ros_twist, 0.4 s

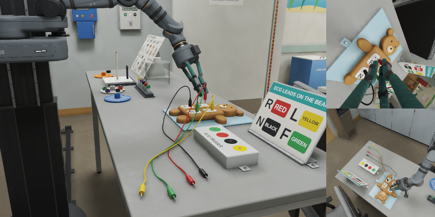R 256 710 943, 51 26 -82, -3 96 29, 15. Base. Camera 1302 194 1232, -91 30 -30, 31 95 0

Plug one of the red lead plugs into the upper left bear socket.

twist: {linear: {x: -0.004, y: -0.002, z: -0.040}, angular: {x: -0.03, y: -0.03, z: 0.00}}
gripper: {position: 0.000}
cmd_vel: {linear: {x: 0.000, y: 0.000}, angular: {z: 0.000}}
